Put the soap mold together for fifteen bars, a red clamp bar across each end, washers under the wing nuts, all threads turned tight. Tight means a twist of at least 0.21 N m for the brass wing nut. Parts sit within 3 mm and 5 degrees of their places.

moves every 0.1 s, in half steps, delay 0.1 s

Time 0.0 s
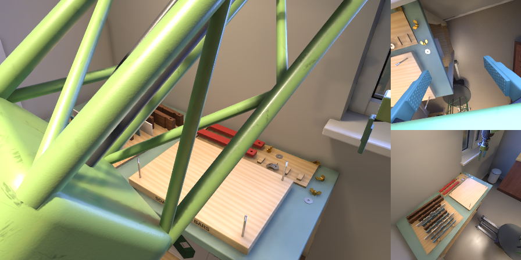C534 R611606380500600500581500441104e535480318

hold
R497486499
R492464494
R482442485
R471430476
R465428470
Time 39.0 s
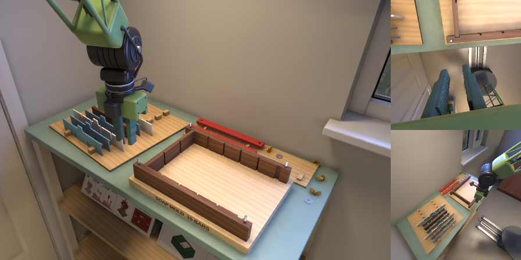C534 R458618408500600499593500464025e440476330

R459530600503454501500
R460530602503454501500
R460532602502454499500
R460532602502454499500
R459530600500454500500
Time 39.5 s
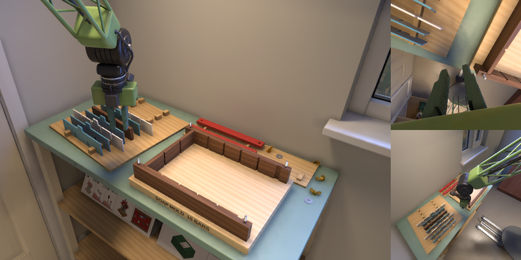C534 R447626436500600499600500506025e434492349

R459530600500454500500
R460532602503454501500
R460530602503454501500
R460530602502454499500
R459532600502454499500
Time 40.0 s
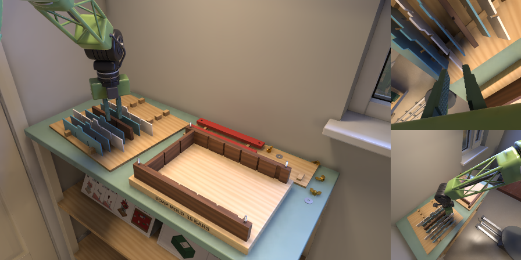C534 R436634463500600499588501548025e428514367

R462534595501456502500
R468534587501460502500
R476534563502472499500
R486530534502484499500
R494516515
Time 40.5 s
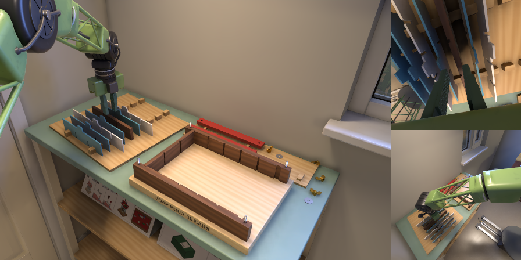C534 R427643484500600499567501574025e424535379

hold
R500500500
hold
R500506500
R500524500502498499500
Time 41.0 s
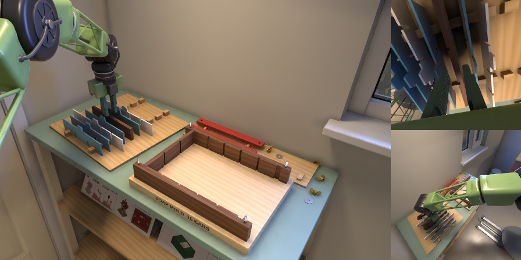C534 R427645485500600499566501575025e424536379

R500544500
R498548501
R500536500
R500518500
hold
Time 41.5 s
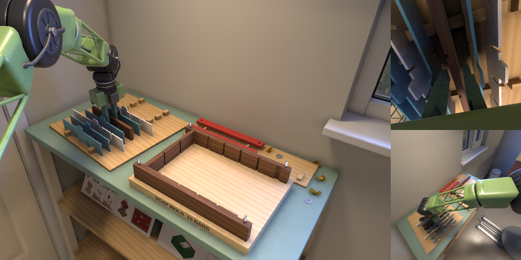C534 R427654485500600500565500576025e424540381

R500500500
R500500500500500500475
hold
hold
hold
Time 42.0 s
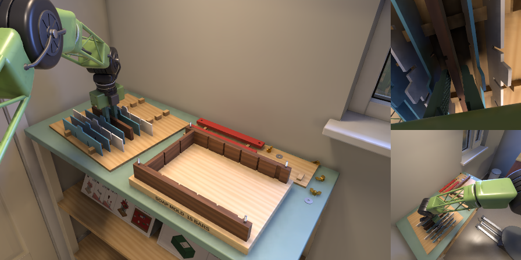C534 R427655485500600500565500576012e424541381

hold
hold
hold
hold
R500476500
R502448499
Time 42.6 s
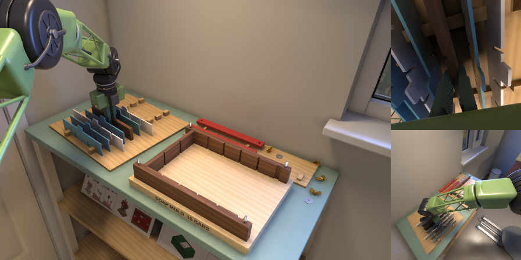C534 R427654485500600500565500576011e424540381

R510422491500504500500
R523416482500508500500
R547428463500516500500
R568450446500524500500
R582472437500528500500
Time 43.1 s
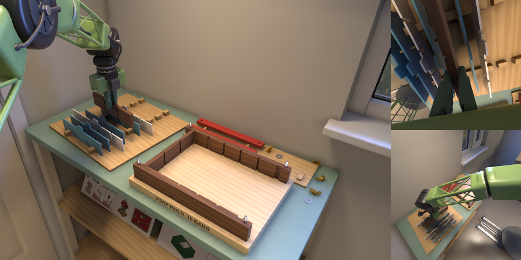C534 R434636480500600500572499570011e429524373

R583482432498530501500
R583490432498530501500
R583494432500530500500
R585494432500530500500
R586492434500530500500
